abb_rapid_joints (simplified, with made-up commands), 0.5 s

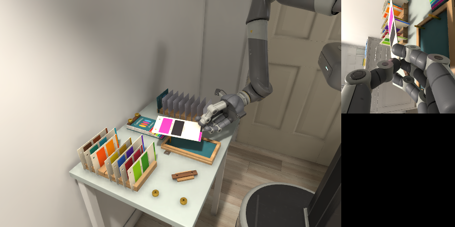R joints 32 76 21 129 102 73 -65, 515 178 119, 63 71 -32, -4 -38 -93, 0, tips 0 -7 174, 30 -2 173, 0 11 178, -30 -2 173. Torso joints 893. Base. Camera 369 869 599, 32 -79 -53, -93 -37 -1
MoveAbsJ [31.9,75.7,20.9,129.2,101.7,73.4,-65.3], v10, fine, tool0;
g_MoveTo 0.0;
Set_thumb [0.0,-7.3,173.7];
Set_index [30.3,-2.3,173.2];
Set_middle [0.0,11.3,178.2];
Set_ring [-30.3,-2.3,173.1];
Set_torso [893.5];
Set_base [0.0,0.0,0.0];

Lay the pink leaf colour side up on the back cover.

MoveAbsJ [38.9,85.0,19.2,135.7,101.4,81.7,-65.7], v150, fine, tool0;
Set_thumb [0.0,5.7,167.8];
Set_index [30.3,-2.4,173.2];
Set_middle [0.0,-7.7,170.2];
Set_ring [-30.3,-2.4,173.2];
Set_torso [892.5];
